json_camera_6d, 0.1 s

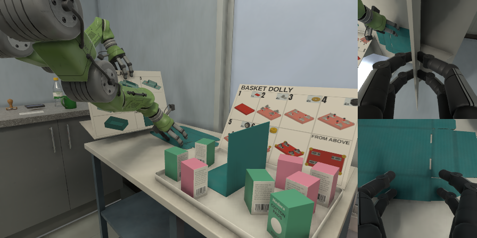R -12 85 925, 51 62 59, 66 17 -74, 73, tips 18 -45 147, 18 44 147, -18 44 147, -18 -48 147. L -256 -213 1005, 45 88 17, -62 17 77, 0, tips 18 4 146, 18 -8 146, -18 -8 146, -18 5 145. Base. Camera 320, -1 -97 -23
{"right": {"position": [-0.012, 0.085, 0.925], "rotation": [0.558, -0.763, 0.325, 0.656, 0.166, -0.736], "gripper": 0.073, "thumb": [0.018, -0.045, 0.147], "index": [0.018, 0.044, 0.147], "middle": [-0.018, 0.044, 0.147], "ring": [-0.018, -0.048, 0.147]}, "left": {"position": [-0.256, -0.213, 1.005], "rotation": [-0.649, 0.446, -0.616, -0.616, 0.167, 0.770], "gripper": 0.000, "thumb": [0.018, 0.004, 0.146], "index": [0.018, -0.008, 0.146], "middle": [-0.018, -0.008, 0.146], "ring": [-0.018, 0.005, 0.145]}, "base": [0.000, 0.000, 0.000]}

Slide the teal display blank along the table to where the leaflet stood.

{"right": {"position": [-0.032, 0.097, 0.898], "rotation": [0.555, -0.731, 0.397, 0.701, 0.154, -0.697], "gripper": 0.073, "thumb": [0.018, -0.045, 0.146], "index": [0.018, 0.045, 0.147], "middle": [-0.018, 0.045, 0.147], "ring": [-0.018, -0.047, 0.146]}, "left": {"position": [-0.256, -0.213, 1.005], "rotation": [-0.649, 0.446, -0.617, -0.617, 0.167, 0.769], "gripper": 0.000, "thumb": [0.018, -0.016, 0.135], "index": [0.018, 0.024, 0.122], "middle": [-0.018, 0.022, 0.127], "ring": [-0.018, -0.018, 0.132]}, "base": [0.000, 0.000, 0.000]}
